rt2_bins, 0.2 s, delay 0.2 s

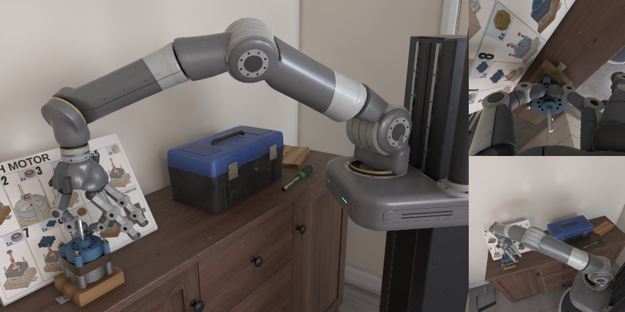R 756 63 115, 0 0 -100, -98 17 0, 3, tips 0 -14 158, 30 119 161, 0 11 160, -30 120 161. Base. Camera 474 915 555, -7 -95 -31, -100 8 -3

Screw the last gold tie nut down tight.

0 128 128 128 128 128 126 245 128 128 128 128 129 127 128 129 128 128 129 127 128 128 128
